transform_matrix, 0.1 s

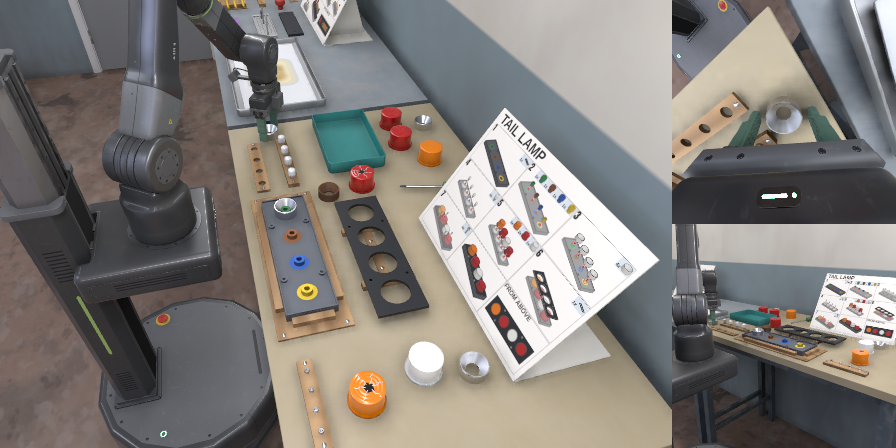R 350 282 20, 0 0 -100, 51 86 0, 68. Base. Camera 236 -892 760, 18 70 -69, 97 -25 0
matrix: -0.863 0.506 -0.002 0.350 0.506 0.863 -0.002 0.282 0.001 -0.003 -1.000 0.020; gripper: 0.068
base: 0.000 0.000 0.000

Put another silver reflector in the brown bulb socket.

matrix: -0.863 0.506 -0.002 0.350 0.506 0.863 -0.001 0.282 0.001 -0.002 -1.000 0.020; gripper: 0.046
